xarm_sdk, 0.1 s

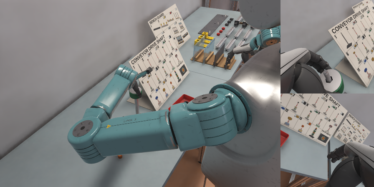R 404 -338 213, 0 0 -100, 100 0 0, 96, tips 15 -12 123, 21 106 124, 4 106 125. L 530 162 221, 2 -40 -92, -100 -1 -2, 48, tips 15 -14 124, 24 -77 126, 6 -78 125. Base. Camera -194 554 844, 69 -39 -61, -54 -84 -6
right.set_servo_cartesian([404.0, -338.4, 212.9, -180.0, 0.0, 90.0])
right.set_gripper_position(850)
right.move_thumb(15.0, -12.0, 123.1)
right.move_index(21.2, 105.6, 124.3)
right.move_middle(4.1, 106.3, 125.3)
left.set_servo_cartesian([530.3, 162.1, 221.1, -179.0, -23.7, -90.0])
left.set_gripper_position(426)
left.move_thumb(15.4, -14.4, 124.2)
left.move_index(23.6, -76.9, 125.5)
left.move_middle(5.8, -77.9, 125.4)
base.move(0.0, 0.0, 0.0)

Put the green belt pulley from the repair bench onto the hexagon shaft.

right.set_servo_cartesian([403.9, -338.3, 212.6, -180.0, 0.0, 90.0])
left.set_servo_cartesian([530.3, 162.1, 191.1, -179.1, -23.8, -90.0])
left.set_gripper_position(297)
left.move_thumb(16.5, -35.1, 120.4)
left.move_index(22.7, -67.1, 123.4)
left.move_middle(5.6, -66.2, 122.5)
